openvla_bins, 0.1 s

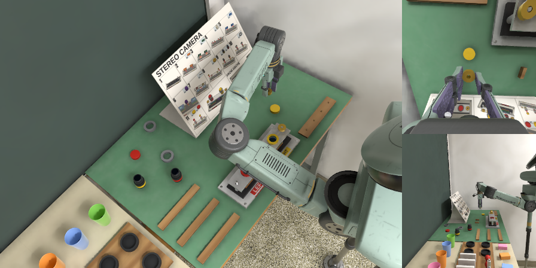R 241 -162 1364, 11 52 85, -61 71 -36, 25. Base. Camera 2007, -11 -53 -84

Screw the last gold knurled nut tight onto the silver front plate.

121 141 117 125 117 111 37 128 128 128
